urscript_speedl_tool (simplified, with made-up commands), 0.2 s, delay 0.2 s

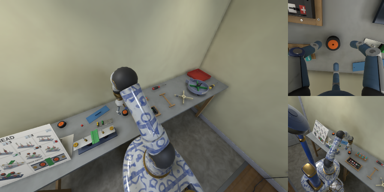R -187 711 493, -1 100 0, -100 -1 -10, 84, tips 0 -50 147, 43 25 147, -43 25 146. Base. Camera 803, 0 74 67, 100 0 0

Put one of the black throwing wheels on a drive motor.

speedl(in_tool([-0.004, -0.002, 0.027, 0.00, -0.01, -0.01]), a=5)
rq_move(105)
set_thumb([0.000, 0.000, 0.000])
set_index([0.000, 0.000, 0.000])
set_middle([0.000, 0.000, 0.000])
set_base([0.000, 0.000, 0.00])
